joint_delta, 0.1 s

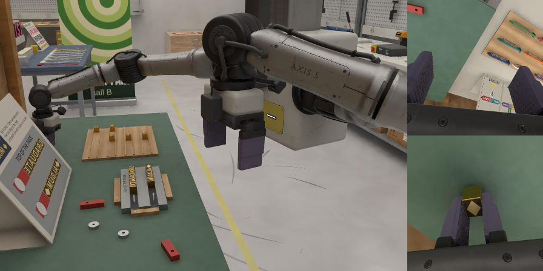R joints 80 59 -100 51 98 -73 -63, 558 -620 33, 0 0 -100, -80 60 0, 19. L joints 107 70 -82 125 108 -106 57, 380 331 310, 0 0 -100, 0 100 0, 94. Torso joints 330. Base. Camera 706 846 551, -44 -83 -34, -88 47 0

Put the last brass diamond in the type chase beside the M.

R530521506544483470520491 B500500500
